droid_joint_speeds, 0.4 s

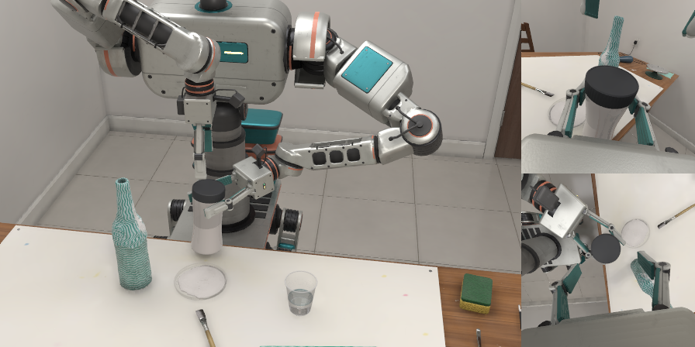R joints 136 -3 -117 90 -68 81 133, 462 58 269, 0 0 -100, 99 12 0, 115. L joints 68 53 -109 137 124 52 87, 468 51 153, 68 -72 -15, -73 -68 0, 72. Torso joints 247. Camera 1717 409 1030, -84 -14 -52, -17 99 -1

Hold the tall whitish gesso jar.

[-0.08, 0.03, -0.07, 0.05, -0.05, -0.11, 0.04, 0.20, 0.16, -0.14, -0.04, -0.03, 0.36, 0.07, -0.17, 0.56, 0.000]
